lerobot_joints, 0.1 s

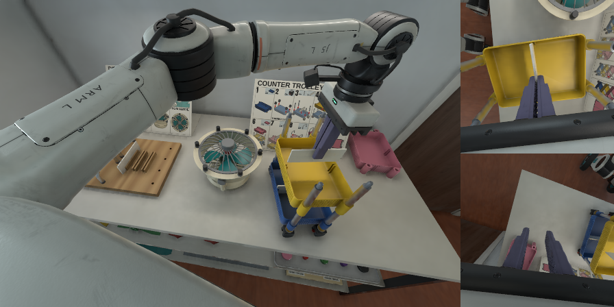R joints 119 36 -116 42 -68 102 159, 577 -407 384, 0 0 -100, -42 91 0, 32. L joints 99 -6 -94 54 -80 92 -5, 517 -60 258, 0 1 -100, 91 42 0, 3. Torso joints 371. Base. Head 23 48. Camera 143 31 598, 62 26 -74, 39 -92 0
{"right_j1.pos": 119.1, "right_j2.pos": 35.6, "right_j3.pos": -116.3, "right_j4.pos": 42.4, "right_j5.pos": -68.1, "right_j6.pos": 101.6, "right_j7.pos": 159.0, "right_grip.pos": 25, "left_j1.pos": 99.5, "left_j2.pos": -6.0, "left_j3.pos": -93.8, "left_j4.pos": 54.5, "left_j5.pos": -79.6, "left_j6.pos": 92.2, "left_j7.pos": -4.9, "left_grip.pos": 2, "t1.pos": 370.8, "forward.pos": 0.0, "left.pos": 0.0, "turn_left.pos": 0.0, "pan.pos": 23.0, "tilt.pos": 48.0}

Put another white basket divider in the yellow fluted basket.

{"right_j1.pos": 119.1, "right_j2.pos": 35.6, "right_j3.pos": -116.3, "right_j4.pos": 42.4, "right_j5.pos": -68.1, "right_j6.pos": 101.6, "right_j7.pos": 158.9, "right_grip.pos": 25, "left_j1.pos": 99.1, "left_j2.pos": -5.7, "left_j3.pos": -94.0, "left_j4.pos": 55.0, "left_j5.pos": -79.9, "left_j6.pos": 91.8, "left_j7.pos": -4.6, "left_grip.pos": 0, "t1.pos": 370.8, "forward.pos": 0.1, "left.pos": -0.1, "turn_left.pos": 0.0, "pan.pos": 22.9, "tilt.pos": 48.0}
